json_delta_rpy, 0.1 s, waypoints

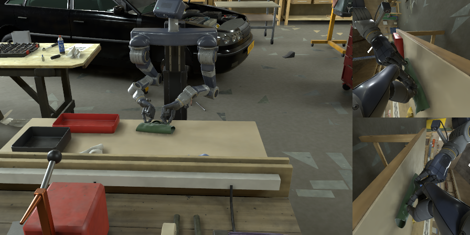R 341 -146 855, 78 -11 -62, 14 99 0, 0, tips 15 41 122, 17 55 124, 7 45 62, -10 43 56, -22 42 51. L 358 -27 854, 78 -11 -62, 14 99 0, 0, tips 15 -37 125, 23 -48 125, 6 -47 126, -10 -43 56, -22 -42 51. Base. Camera 2168 138 1744, -90 -5 -43, -5 100 -1

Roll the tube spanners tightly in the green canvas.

{"right": {"position": {"x": 0.2, "y": 0.0, "z": -0.3}, "rotation": {"roll": -0.2, "pitch": -0.3, "yaw": -0.4}, "thumb": {"thumb_x": 3.7, "thumb_y": 22.0, "thumb_z": -10.1}, "index": {"index_x": 2.9, "index_y": -19.5, "index_z": -9.5}, "middle": {"middle_x": -0.2, "middle_y": -0.2, "middle_z": 0.7}, "ring": {"ring_x": -0.2, "ring_y": -0.5, "ring_z": -0.3}, "little": {"little_x": 0.4, "little_y": 0.0, "little_z": -0.1}}, "left": {"position": {"x": 0.4, "y": -0.1, "z": -0.5}, "rotation": {"roll": 0.0, "pitch": -0.5, "yaw": 0.0}, "thumb": {"thumb_x": 3.5, "thumb_y": -28.9, "thumb_z": -13.5}, "index": {"index_x": -4.3, "index_y": 14.6, "index_z": -6.8}, "middle": {"middle_x": -2.0, "middle_y": 14.2, "middle_z": -8.6}, "ring": {"ring_x": -0.1, "ring_y": -0.2, "ring_z": -0.2}, "little": {"little_x": 0.4, "little_y": 0.1, "little_z": 0.3}}, "base": {"forward": 0.0, "left": -0.6, "turn_left": 0.0}}
